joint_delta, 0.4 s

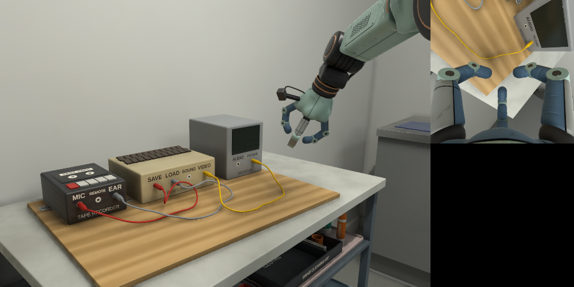R joints 32 9 89 28 49 17, 528 -236 1039, 50 0 -86, 41 -88 24, 40, tips 0 -28 132, 25 14 133, -24 14 133. Torso joints 136. Base. Camera -69 505 1256, 76 -61 -24, -63 -78 0

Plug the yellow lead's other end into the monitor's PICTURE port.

R502459506444569525501t500500500i500500500m500500500 B500500500
